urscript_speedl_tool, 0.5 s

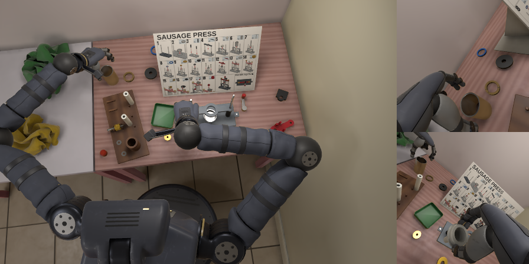R -57 882 284, 0 100 0, -11 0 99, 40, tips 15 18 124, 24 73 126, 6 73 126, -10 43 56, -22 42 52. L -381 1004 546, 0 100 0, -39 0 -92, 79, tips 15 0 125, 24 -94 126, 7 -94 125, -10 -40 66, -22 -39 59. Base. Camera 1869, 0 96 27, 100 0 0

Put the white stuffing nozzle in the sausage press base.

speedl(in_tool([-0.167, 0.096, 0.046, 0.00, 0.00, 0.00]), a=5) # right
rq_move(189) # right
set_thumb([0.000, 0.000, 0.000]) # right
set_index([0.000, 0.000, 0.000]) # right
set_middle([0.000, 0.000, 0.000]) # right
set_ring([0.000, 0.000, 0.000]) # right
set_little([0.000, 0.000, 0.000]) # right
speedl(in_tool([0.000, 0.000, 0.000, 0.00, 0.00, 0.00]), a=5) # left
rq_move(44) # left
set_thumb([0.000, 0.000, 0.000]) # left
set_index([0.000, 0.000, 0.000]) # left
set_middle([0.000, 0.000, 0.000]) # left
set_ring([0.000, 0.000, 0.000]) # left
set_little([0.000, 0.000, 0.000]) # left
set_base([0.000, 0.000, 0.000])
